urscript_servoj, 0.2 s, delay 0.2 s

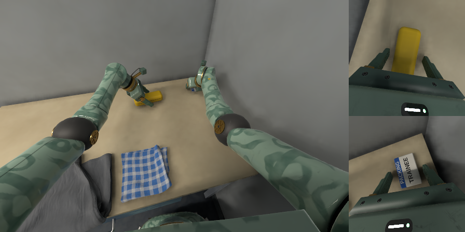R joints 63 -12 22 40 145 58 157, 763 -187 818, 64 2 -77, 4 -100 0, 81. L joints 67 -2 -14 35 65 -90 -44, 683 76 826, 20 -49 -85, -97 -24 -8, 87. Torso joints 288. Base. Head -6 52. Camera 162 -7 1317, 62 -6 -79, -10 -100 0
servoj([1.0943, -0.2174, 0.3787, 0.6929, 2.5235, 1.0199, 2.7369]) # right
rq_move(67) # right
servoj([1.1634, -0.0379, -0.2442, 0.6153, 1.1353, -1.5725, -0.7702]) # left
rq_move(52) # left
set_torso([0.288])
set_base([0.000, 0.000, 0.0000])
set_head([-0.0997, 0.9022])

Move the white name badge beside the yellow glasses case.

servoj([1.1007, -0.2128, 0.3832, 0.6605, 2.5245, 0.9916, 2.7535]) # right
servoj([1.1677, -0.0394, -0.2446, 0.6032, 1.1338, -1.5649, -0.7775]) # left
